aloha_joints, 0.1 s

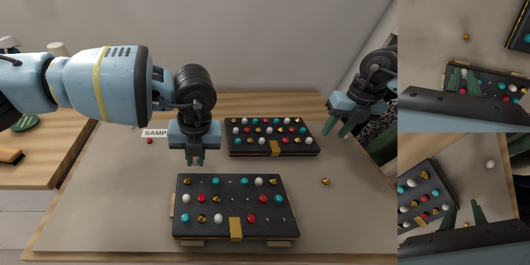R joints 104 55 -74 82 -96 96 -142, 559 -400 92, 0 1 -100, -22 -98 -1, 34. L joints 123 14 -100 98 -82 81 -98, 456 9 93, 0 0 -100, -1 -100 0, 18. Torso joints 427. Base. Head 0 46. Camera 184 0 477, 70 0 -72, 0 -100 0
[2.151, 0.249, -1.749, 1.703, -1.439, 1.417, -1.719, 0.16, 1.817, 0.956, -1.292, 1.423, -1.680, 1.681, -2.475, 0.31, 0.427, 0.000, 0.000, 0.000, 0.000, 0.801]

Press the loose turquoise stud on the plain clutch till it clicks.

[2.152, 0.237, -1.745, 1.742, -1.442, 1.414, -1.670, 0.00, 1.836, 0.925, -1.293, 1.220, -1.709, 1.674, -2.602, 0.31, 0.427, 0.000, 0.000, 0.000, 0.001, 0.800]
